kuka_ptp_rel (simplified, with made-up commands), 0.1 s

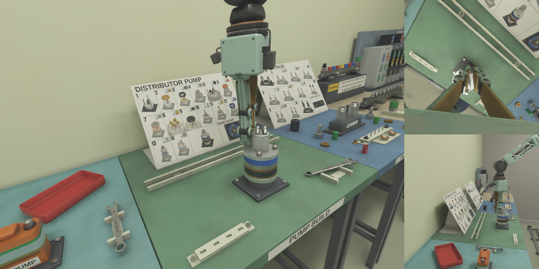R joints 35 30 96 0 54 -14, 664 -440 135, 0 0 -100, -36 -93 0, 11. Torso joints 9. Base. Camera 695 54 344, 17 -91 -37, -99 -15 -9

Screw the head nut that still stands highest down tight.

PTP_REL {A1 0.05, A2 0.03, A3 -0.05, A4 0.00, A5 0.05, A6 5.19}
GRIP(0.0)
